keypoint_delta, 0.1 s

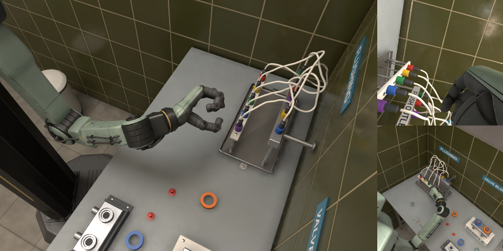R 105 669 483, 94 34 -8, 16 -22 96, 16, tips 22 31 129, 23 81 130, 8 53 90, -14 48 80. Base. Camera 1770, 0 83 55, 100 0 0

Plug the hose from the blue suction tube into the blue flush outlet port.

R454486506499501496501499504t500500500i500500500m500500500r500501500 B500500500
